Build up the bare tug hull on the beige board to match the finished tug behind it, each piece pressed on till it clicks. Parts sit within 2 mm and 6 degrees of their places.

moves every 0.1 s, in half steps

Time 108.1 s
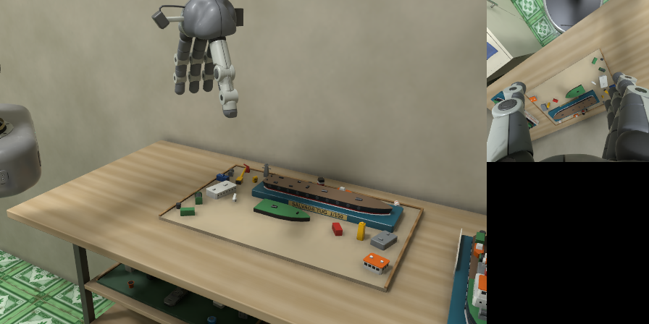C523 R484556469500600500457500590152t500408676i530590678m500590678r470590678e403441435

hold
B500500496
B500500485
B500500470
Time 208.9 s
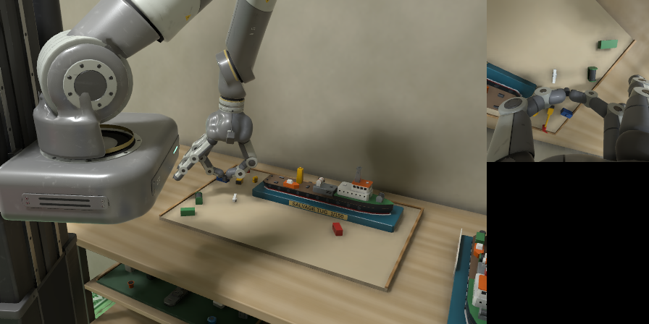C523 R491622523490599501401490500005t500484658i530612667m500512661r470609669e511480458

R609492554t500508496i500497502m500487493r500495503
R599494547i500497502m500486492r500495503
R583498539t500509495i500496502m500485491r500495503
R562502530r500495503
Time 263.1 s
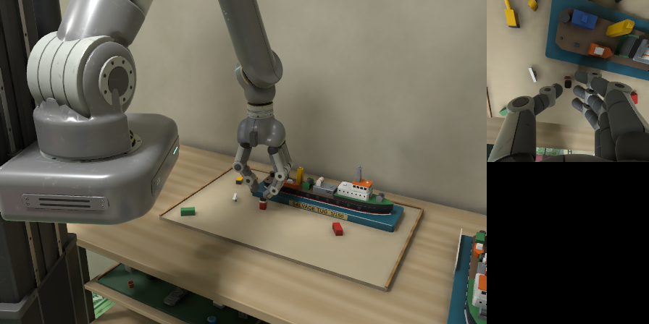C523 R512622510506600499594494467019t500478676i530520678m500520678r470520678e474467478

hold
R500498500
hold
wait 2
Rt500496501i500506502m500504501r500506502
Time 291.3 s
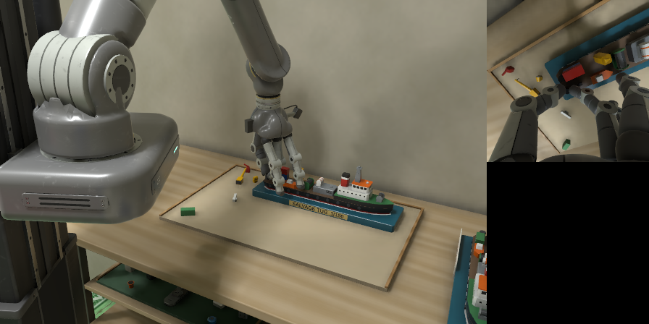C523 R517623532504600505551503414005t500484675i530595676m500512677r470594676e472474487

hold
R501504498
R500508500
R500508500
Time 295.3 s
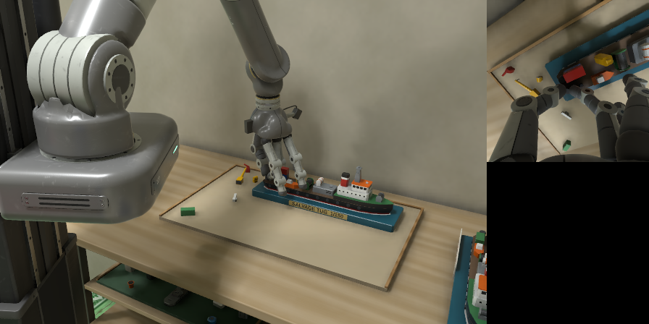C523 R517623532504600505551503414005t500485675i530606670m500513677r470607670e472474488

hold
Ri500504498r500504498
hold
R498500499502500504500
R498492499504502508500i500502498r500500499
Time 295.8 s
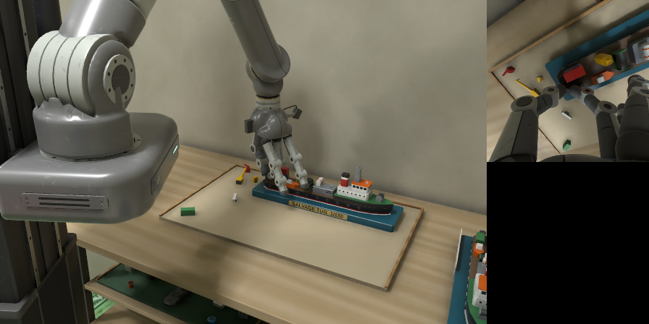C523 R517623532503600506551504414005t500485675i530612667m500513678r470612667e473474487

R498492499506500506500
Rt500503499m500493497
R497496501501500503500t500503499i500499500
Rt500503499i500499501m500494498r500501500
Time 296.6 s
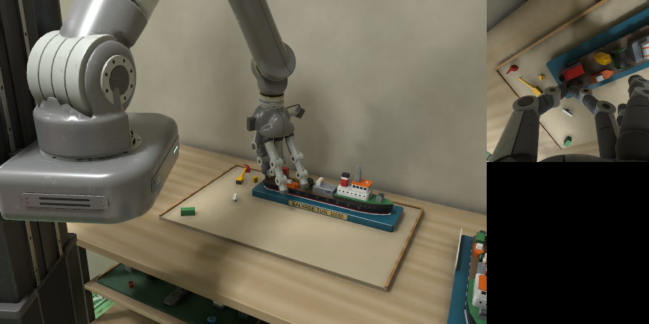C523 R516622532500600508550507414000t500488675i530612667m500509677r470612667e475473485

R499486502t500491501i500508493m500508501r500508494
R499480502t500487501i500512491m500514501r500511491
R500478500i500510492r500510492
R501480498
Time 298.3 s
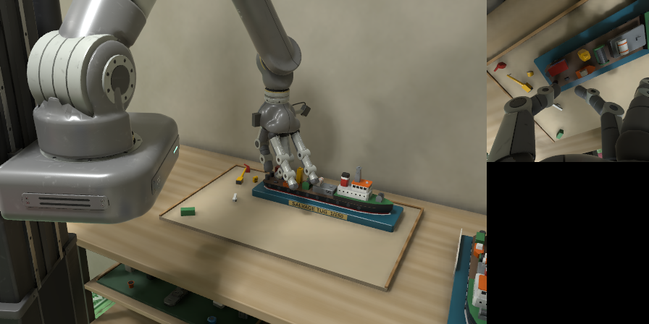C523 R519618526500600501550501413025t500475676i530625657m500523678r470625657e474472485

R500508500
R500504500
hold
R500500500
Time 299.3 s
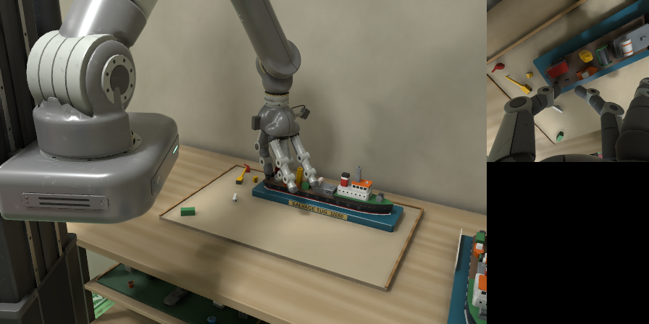C523 R519620526500600501550501414024t500476675i530625657m500523678r470625657e474473485

R499516497t500498501
R499518497
Rt500497502
hold
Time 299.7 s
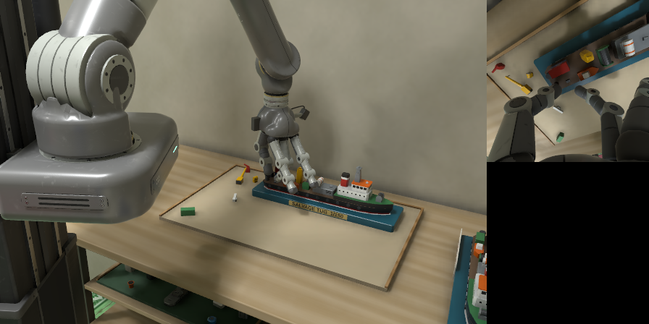C523 R519621526500600502550501414023t500477674i530625657m500523678r470625657e475473485

Rt500496502
Rt500496503
Rt500495503
R501506496
R499498497t500494503
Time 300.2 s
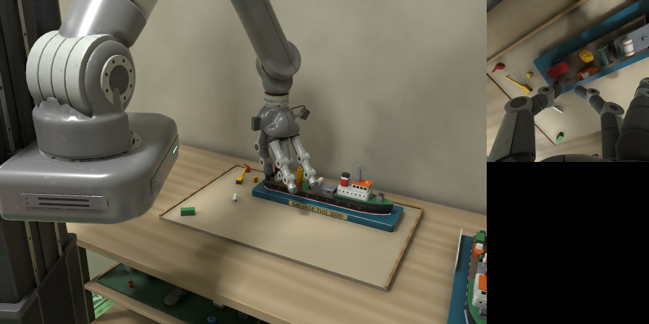C523 R519621526500600501550501414024t500475676i530625657m500523678r470625657e475473485

R490490493497494501500
R475482488496484502500
R443486474494462506500t500501499
R411496460490442508500t500503498
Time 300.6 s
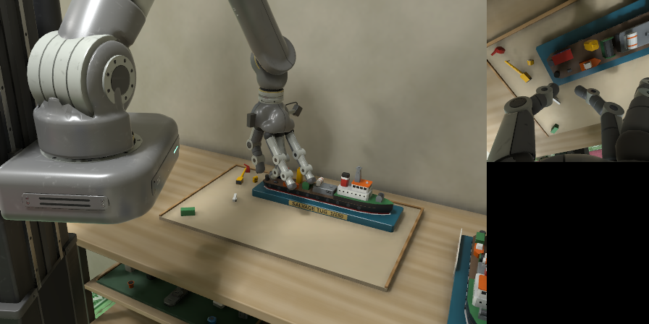C523 R513618523497600499563500422028t500471678i530625657m500523678r470625657e472469482

R397502453489434509500
R393504452487432508500
R394508450486430507500
R394510453484432506500
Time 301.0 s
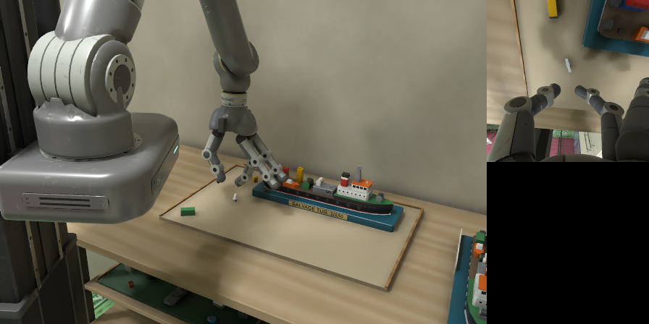C523 R492619513495599489591500458025t500474676i530625657m500523678r470625657e465464480

R407512459486442503500
R424512466489452502500
R441514473492464502500
R459514482493474500500
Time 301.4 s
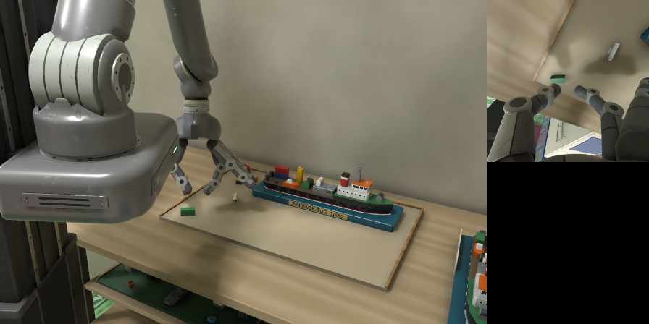C523 R472622504501598479600499503025t500474676i530625657m500523678r470625657e455464482

R475514488494484501500
R486512493497492501500
R495508497
hold
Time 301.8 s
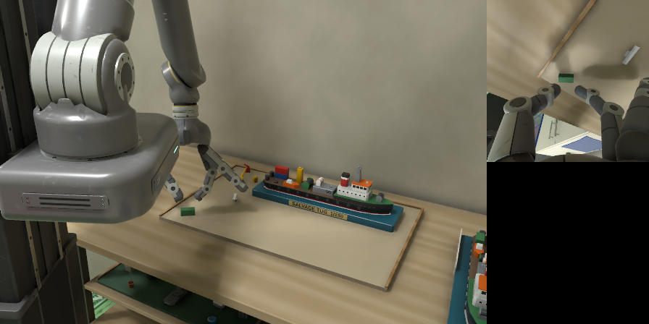C523 R468624502503597476599499511025t500474676i530625657m500523678r470625657e453465484

hold
R498520499499498502500
R497536501
R499530502
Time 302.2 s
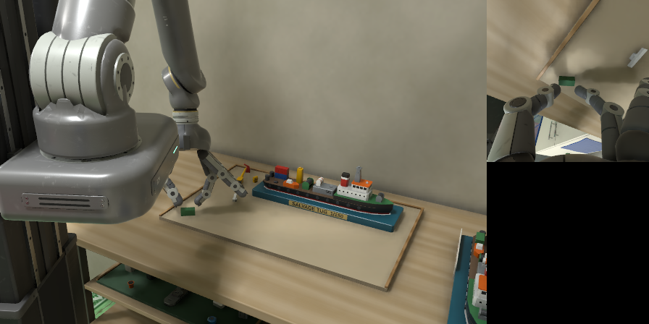C523 R468628502503597476599500512025t500474676i530625657m500523678r470625657e454468487

R500516500
hold
hold
hold
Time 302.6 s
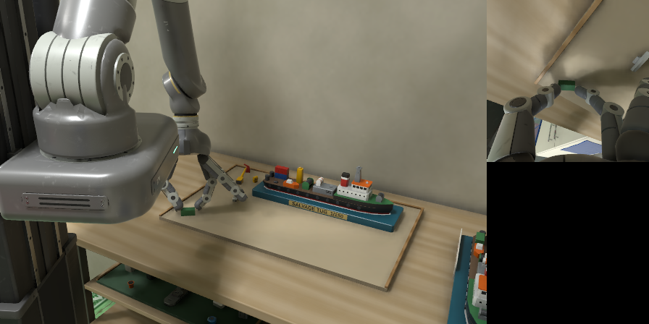C523 R468630502503597476599500512025t500475675i530625657m500523678r470625657e454470489

Rt500503500m500496500
Rt500504500
Rm500496500
Rt500504500m500501500
Rt500505500m500501500
hold
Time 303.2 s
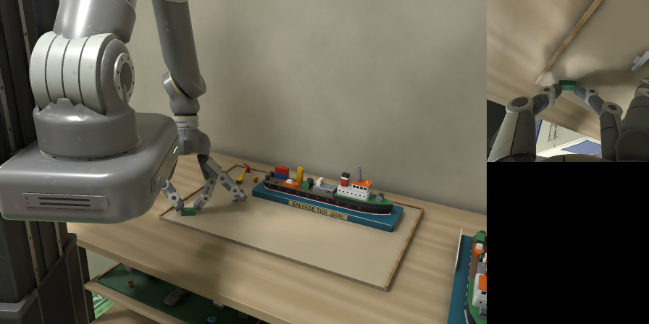C523 R468630502503597476599500512021t500477676i530625657m500522678r470625657e454470488

Rt500505500
Rt500506500
hold
Rt500507499
Rt500507499
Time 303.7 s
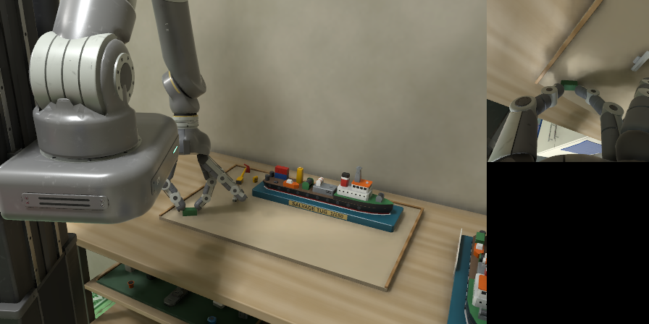C523 R468630502503597476599500512019t500481677i530625657m500524679r470625657e454470488

Rt500507499
Rt500507499
Rt500507499
Rt500508499
Rt500506498m500494498
Rt500512494i500497503m500483494r500496503
Rt500519491i500493506m500474490r500493506
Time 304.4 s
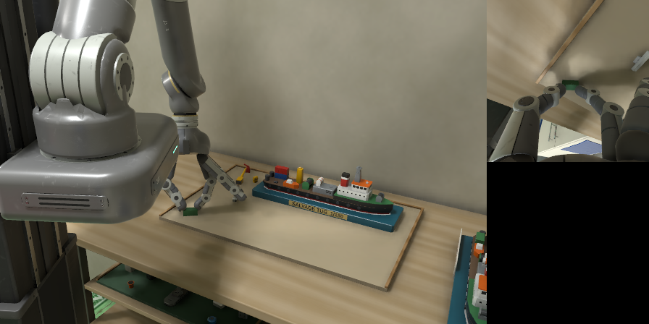C523 R467630502502597476599500512015t500485677i530624657m500523678r470624657e454469488

R503502499t500519491i500491508m500472489r500492507
R502486501500498500500i500492507r500492506
R505464503500492500500i500492506r500492506
R521442512500470500500t500512495i500492506m500481493r500492506
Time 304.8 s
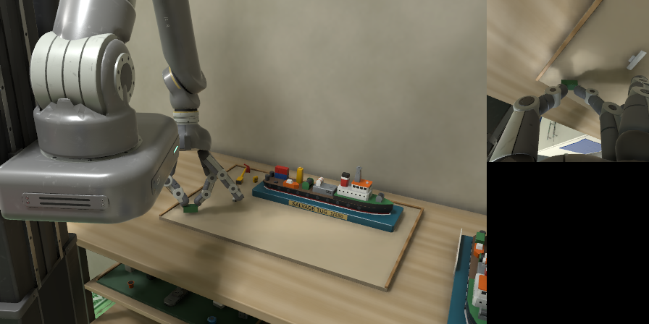C523 R468626502503597476599501515010t500488675i530614666m500521678r470614666e454467485

R540432520500446500500t500507497i500493505m500488496r500492505
R554442527500426500500t500509496i500494504m500485494r500492505
R562456530500414500500t500511495i500497502m500483493
R565468532498410499500t500513495m500480492r500494503
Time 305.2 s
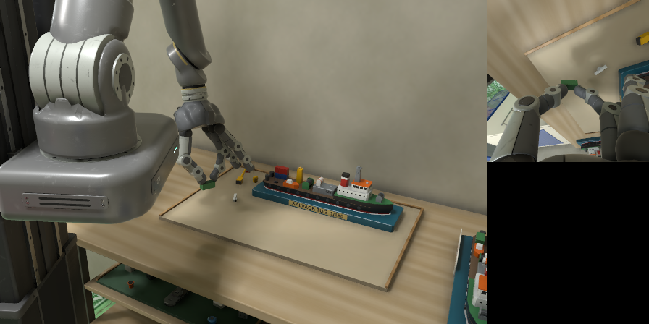C523 R480613508514597481577501563011t500488675i530607671m500522678r470605671e455459476

R566476530499408497500t500514494i500499500m500477491r500494503
R565482529501408498500t500516493i500499500m500475489r500494503
R565486529500408500500t500517492i500499501m500474488r500495503
R568490531501408498500i500496502r500495502
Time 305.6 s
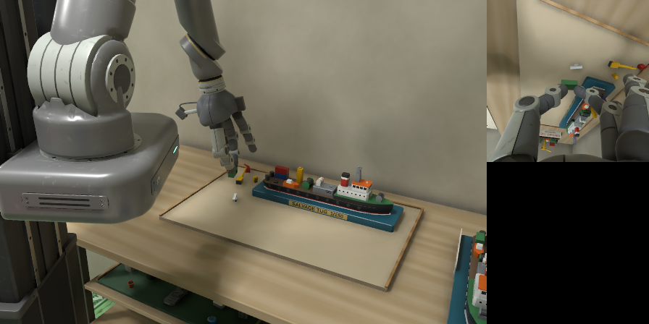C523 R492610514523597493525501597010t500488676i530606671m500521678r470600674e462457471

R566492530501410498500
R561494527500418500500i500498501
R557496523502426501500i500497501r500499500
R555500522503430499500
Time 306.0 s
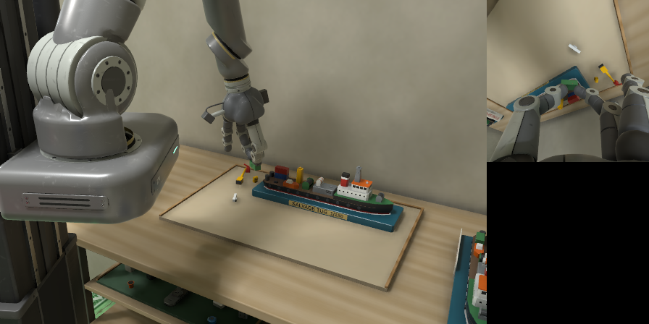C523 R508608522521597510454501589010t500488676i530603673m500521678r470595676e475457464

R552502520503432499500
R549504521502436501500i500496502
R541516518502448501500
R530530513502462501500i500496502
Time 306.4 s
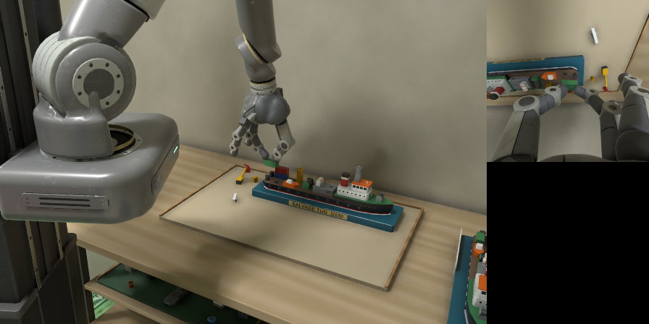C523 R518610526513597519418500557011t500488676i530598675m500521678r470595676e492463457

R514536507501478498500
R503536502
R500526500
R500516500t500513494i500498500m500479492r500499501
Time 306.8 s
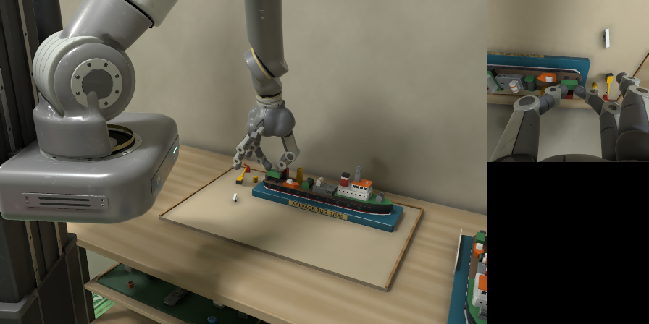C523 R520617527512597521413500549011t500488676i530596676m500521678r470595676e497468460

R501510498t500508496i500498501m500487495
Ri500499500
Rt500510495m500484494
Rt500513494m500482493
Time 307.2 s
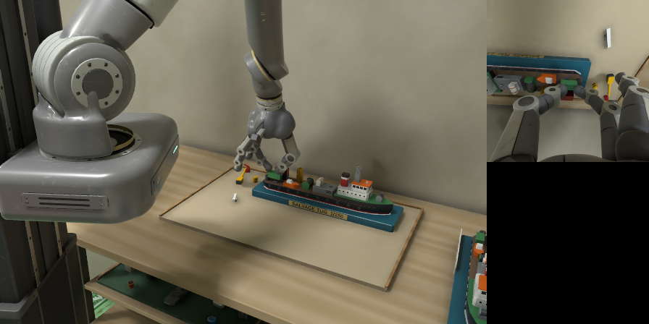C523 R520618527512597522413500549011t500486676i530594677m500521677r470594677e497468461

Rt500515494m500480493r500501499
Rt500516493m500477491
Rt500518492m500475490
R501502498
R501496498
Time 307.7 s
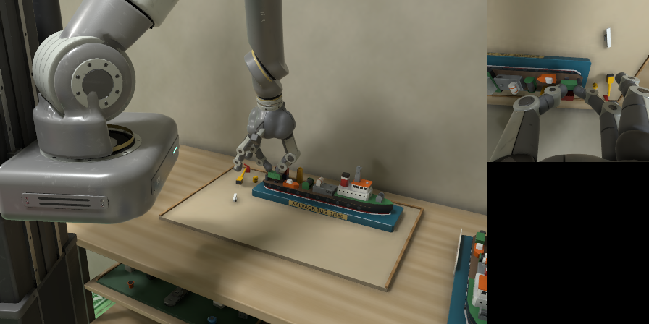C523 R520618527512597522413500549011t500487676i530594676m500521677r470595676e497468460

R504496498
R505498496t500516493m500476490r500499500
R505498496t500511495i500499500m500483493r500499501
Rt500508497m500488496
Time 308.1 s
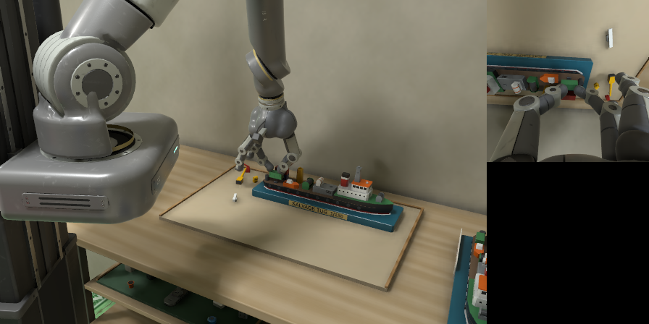C523 R521617527512597521413500549011t500488676i530593677m500521678r470594676e497468460

hold
Ri500501500
hold
R499506497
R498514496
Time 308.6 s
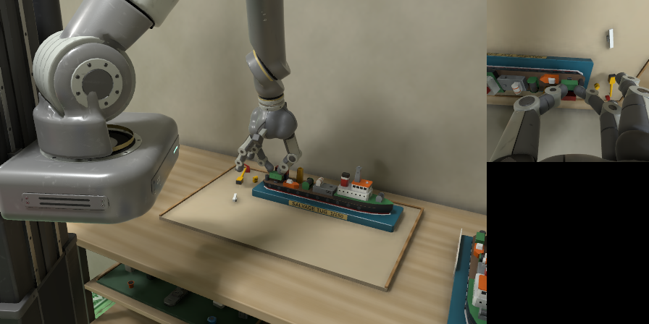C523 R521618526512597521413500549011t500488676i530594676m500522678r470594677e497468460

R498516496498500499500
R498514499
R500512500
R500512500
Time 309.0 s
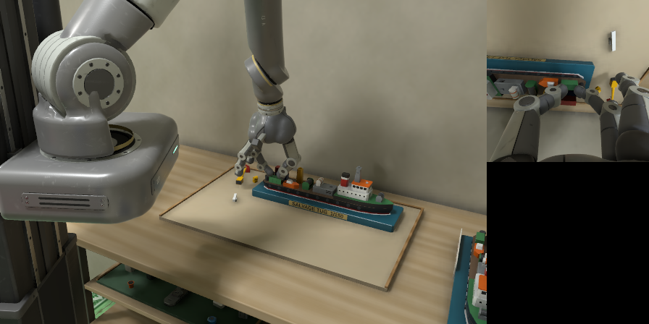C523 R521621526513597521413501549011t500488676i530594676m500522678r470594677e497469463

R498514499t500509496m500485495r500501499
R498518499t500511495i500501500m500482493
R500520500t500513494m500480492
Rt500514493m500477491
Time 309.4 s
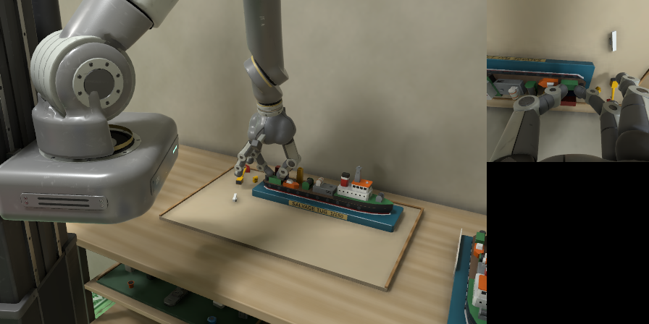C523 R521621526513597521413501549011t500488675i530595676m500522678r470595676e496469463

Rt500516493m500475490
Rt500517492i500499500m500473489
R500516500m500474489
R500510500t500512494i500505497m500478491r500505498
R500500500t500502498i500517491m500487497r500516492
R500498500t500492500i500527483m500496500r500523487
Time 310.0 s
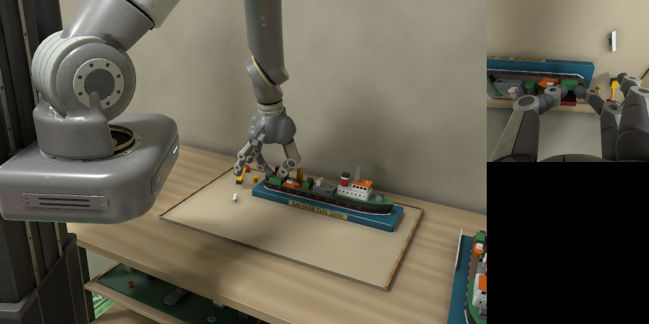C523 R521621526513597521413501549011t500487675i530597675m500522678r470597675e497469463

R501496498t500491500m500498500r500517489
Rt500490501i500515488m500499500r500514490
R501496498t500494501i500508494r500509492
R496484502499500502500t500498500r500508493
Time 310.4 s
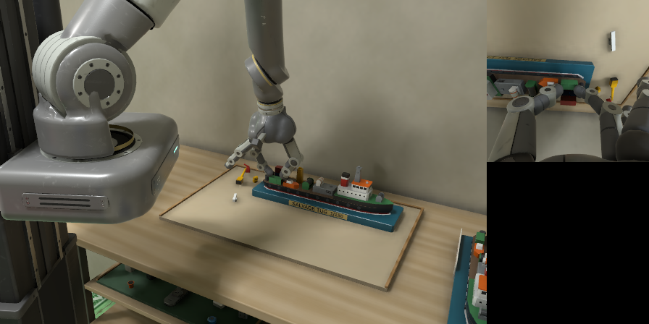C523 R521620526513597520413501549020t500478676i530623658m500522679r470620661e497469462

R493470507495498504500m500497499
R480474523483494508500m500499500e509508497
R459486543471488514500e504528537
R443496556462486520500e494542570
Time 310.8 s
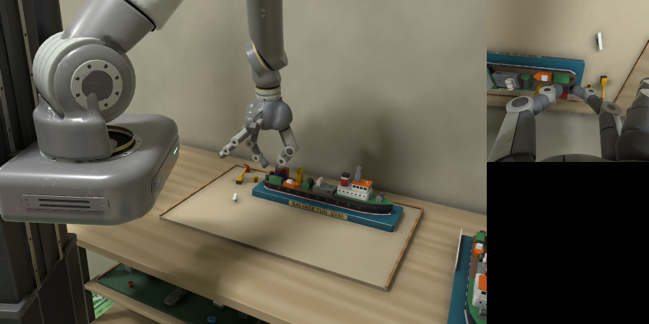C523 R516615531506599509411501545018t500478676i530625657m500519678r470625657e498471463

R437508561457484521500e480562602
R434520562455484520500e466580619
R440530554460486517500e466588608
R453538541471488512500
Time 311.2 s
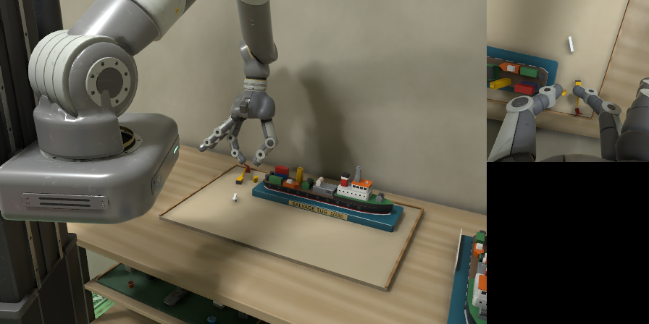C523 R504618542493598481406500535018t500478675i530625657m500520678r470625657e493487485

R473538523481492507500
R486532510491496503500
R494524506494500501500
R498516503
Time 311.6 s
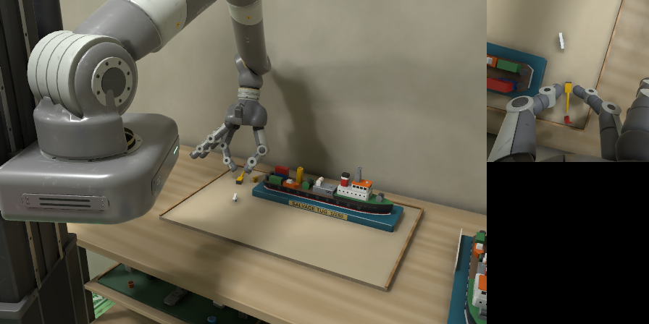C523 R498626546489594467405500530018t500478675i530625657m500520678r470625657e491498494

R500510500500500500500
hold
hold
hold
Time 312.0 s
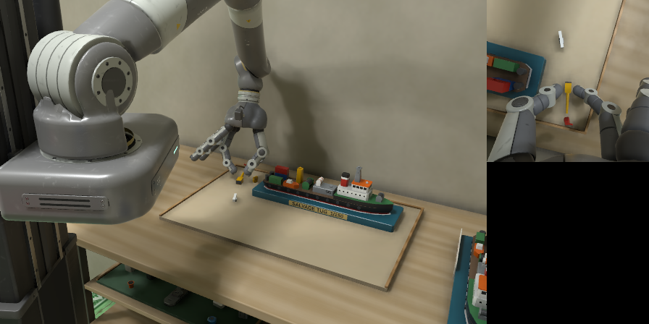C523 R498627546489594467405500530018t500478675i530625657m500520678r470625657e491499494

R498510499t500498501m500503500
R497520498
R498524499t500498500
R500522500m500501500
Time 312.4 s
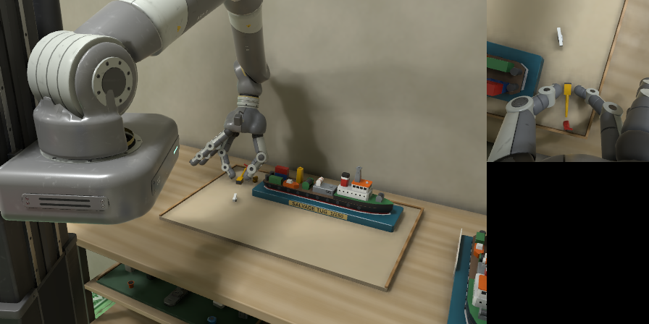C523 R498631546489594467405500530022t500477676i530625657m500522678r470625657e491501495

R501514498
R500506500t500499500
R500502500501500498500
hold
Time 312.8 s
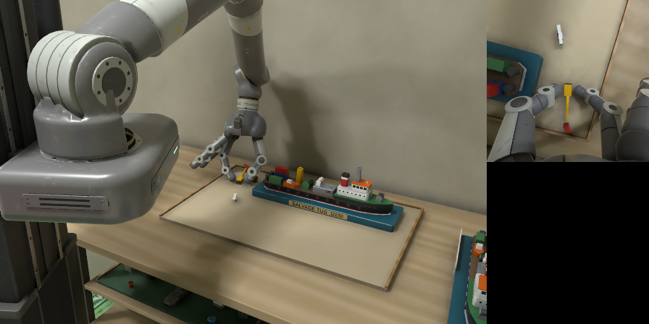C523 R498632546490594467405500530023t500476676i530625657m500522678r470625657e491502496

hold
Rt500505500m500494500
hold
hold
R498500499t500505500m500494500
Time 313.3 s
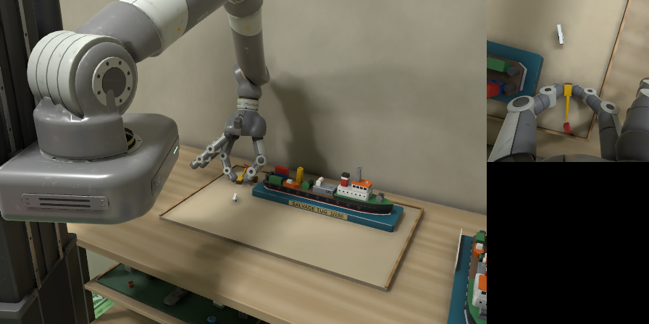C523 R498632546490594467405500530014t500479676i530625657m500517678r470625657e491502496

Rt500505500m500494500
Rt500505500m500494500
Rt500504498i500499501m500493497r500499501
Rt500511495i500495504m500481491r500495505
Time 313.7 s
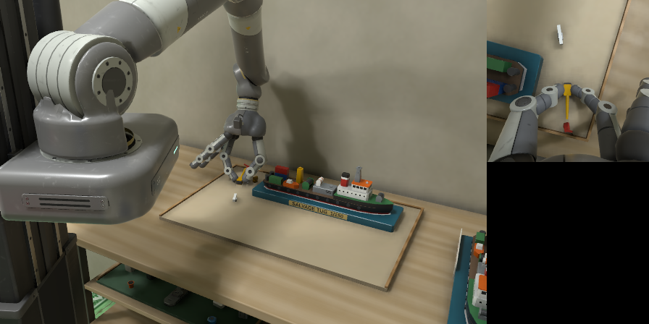C523 R498632546490594468405500530010t500481677i530625657m500515679r470625657e491502496

Rt500519491i500493506m500471484r500493506
Rt500520490i500493506m500470483r500493506
R500490500t500519492i500492506m500473486r500492506
R500474500500498500500t500513495i500492506m500481492r500492506
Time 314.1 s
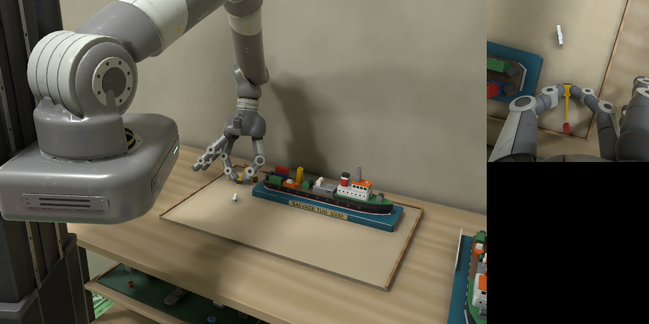C523 R498632546490594467405500530007t500482675i530617663m500513678r470617663e491502495

R511450495500488500500t500509497i500492506m500486495r500492506
R529428486500470500500i500492505r500492505
R549424477500450500500t500511496i500492505m500484493r500492505
R564438469500432500500t500513495i500493504m500481491r500492505
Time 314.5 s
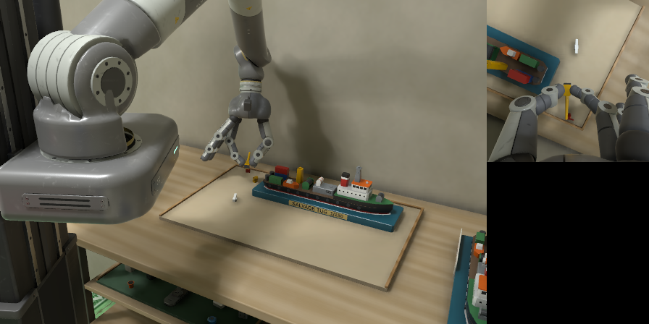C523 R504618543498594467400500508008t500482676i530607670m500513678r470607670e490492490

R574456465498422499500t500515494i500493504m500478490r500492505
R578468463498418499500t500517493i500494503m500475488
R578476463498418499500t500519492i500495503m500472486r500497501
R575484464498422499500t500521491i500496502m500469484r500499500
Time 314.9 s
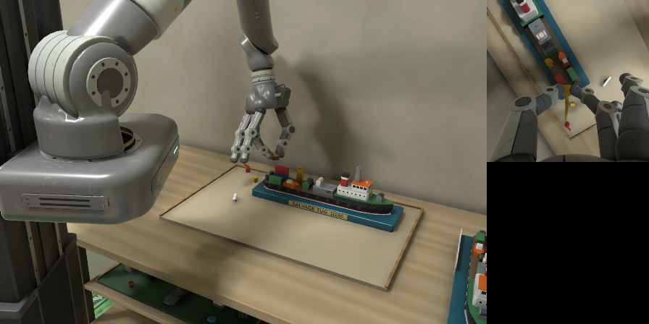C523 R522610536518594472415500448007t500483676i530600674m500513678r470600675e492482481

R566490467498432499500i500496502r500499500
R554494474501444498500i500498501r500497501
R539498481501458498500i500498500
R523504487500472500500r500496501
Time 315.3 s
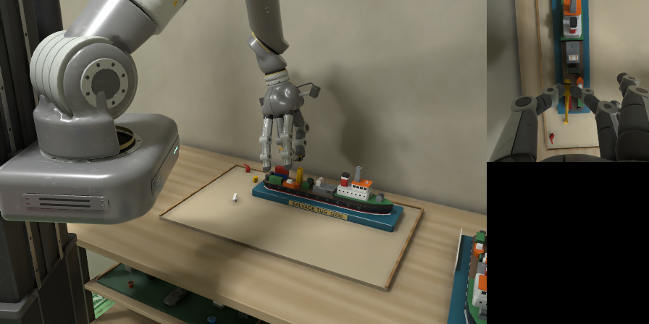C523 R534609530529594482445501416007t500483676i530597676m500513678r470597675e495476473

R512512493500486500500
R507512497i500499501
R502510497
R500506500
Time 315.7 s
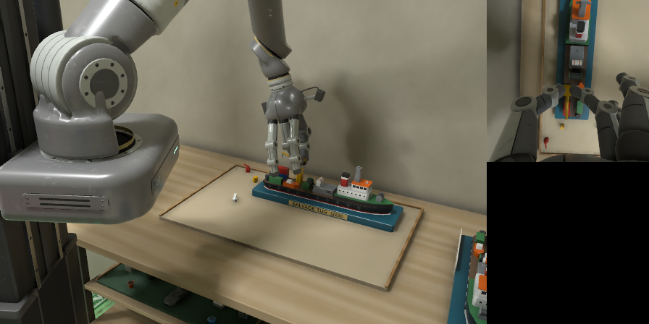C523 R536611529530594484451500413007t500483676i530596676m500513678r470594676e496476473

hold
R500500500
hold
hold
R499504497
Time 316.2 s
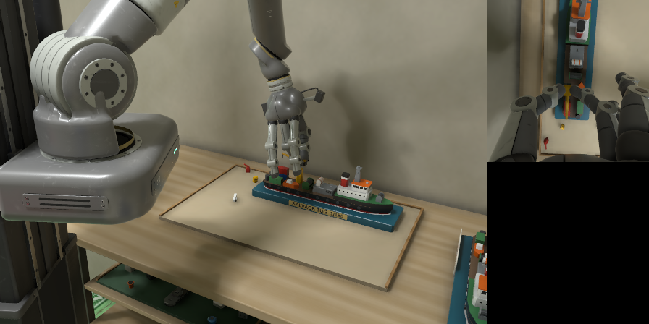C523 R536612529530594484451501413007t500483676i530595677m500513678r470594676e496477473

R499508497499502502500
R498508499
R500508500
R500508500
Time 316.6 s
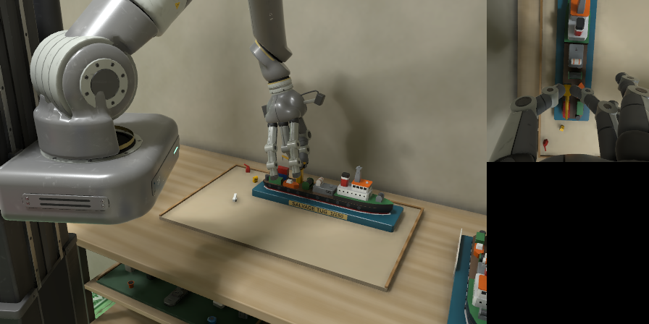C523 R536613529529594483450500413007t500483676i530595677m500513678r470594676e497478474

hold
R500504500t500518492m500472486r500500501
Rt500520491m500469484
hold
